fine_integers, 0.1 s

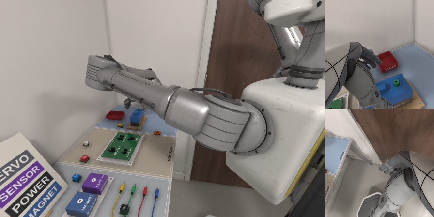R 237 -334 388, -3 74 -67, 70 -46 -55, 104, tips 9 -10 133, 25 112 135, 7 113 135, -11 113 131. L 734 200 120, 37 -10 -92, -61 -78 -16, 89, tips 10 2 134, 25 -103 136, 7 -104 135, -12 -104 132. Base. Camera -97 487 534, 78 -45 -44, -49 -87 3
23664,-33412,38786,-21515,-8895,-3578,10370,875,-1007,13304,2490,11235,13488,652,11275,13531,-1137,11319,13131,73384,19991,11969,-28650,10409,-6075,8883,1005,154,13394,2488,-10334,13581,661,-10365,13526,-1154,-10389,13175,0,0,0

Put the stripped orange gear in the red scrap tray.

23616,-33390,38800,-21523,-8899,-3577,10370,877,-993,13308,2491,11221,13493,655,11266,13535,-1140,11305,13136,73342,19995,11976,-28648,10411,-6076,8847,1005,254,13394,2388,-10534,13582,561,-9766,13426,-1148,-10368,13170,4,-2,-2
